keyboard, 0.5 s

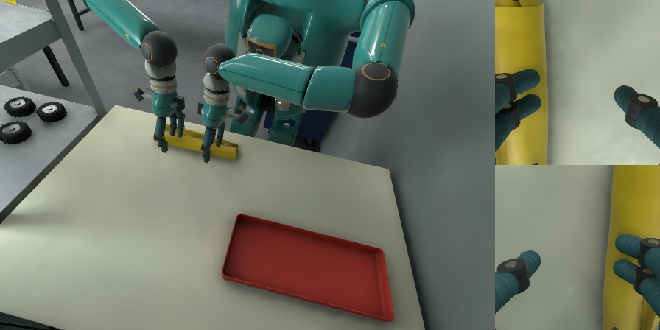R -161 489 474, 0 99 -17, 19 17 97, 61, tips 0 -39 146, 12 39 147, -12 38 147. L -46 489 450, -7 98 -17, -18 -18 -97, 60, tips 0 39 145, 12 -38 146, -12 -38 146. Base. Camera 552, 9 77 63, 99 -11 0

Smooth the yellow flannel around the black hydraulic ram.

R> d3 f18 w20 i2 l1 z15 thumb 0 -7 0 index 0 6 0 middle 0 6 0 L> d4 f17 w18 i2 z15 thumb 0 6 0 index 0 -7 0 middle 0 -6 0
